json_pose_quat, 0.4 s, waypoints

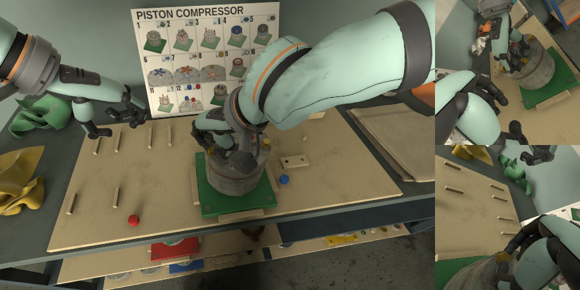R 432 5 160, -1 -1 -100, 62 78 -1, 3, tips 14 27 90, 15 49 91, 5 36 59. L 425 145 223, 0 0 -100, -44 90 0, 15, tips 14 -20 91, 14 -58 91, 5 -37 62. Base. Head -1 37. Camera 206 -1 459, 63 -1 -78, -2 -100 0
{"right": {"position": [0.432, 0.005, 0.160], "rotation": [0.002, -0.331, -0.944, 0.004], "gripper": 0.003, "thumb": [0.014, 0.027, 0.090], "index": [0.015, 0.049, 0.091], "middle": [0.005, 0.036, 0.059]}, "left": {"position": [0.425, 0.145, 0.223], "rotation": [0.002, 0.224, -0.974, -0.002], "gripper": 0.015, "thumb": [0.014, -0.020, 0.091], "index": [0.014, -0.058, 0.091], "middle": [0.005, -0.037, 0.062]}, "base": [0.000, 0.000, 0.000], "head": [-0.017, 0.646]}

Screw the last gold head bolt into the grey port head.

{"right": {"position": [0.431, 0.004, 0.161], "rotation": [0.000, -0.636, -0.772, 0.000], "gripper": 0.000, "thumb": [0.015, 0.030, 0.089], "index": [0.016, 0.046, 0.090], "middle": [0.005, 0.036, 0.056]}, "left": {"position": [0.426, 0.145, 0.223], "rotation": [0.001, 0.229, -0.973, -0.002]}, "base": [0.001, -0.001, 0.000]}
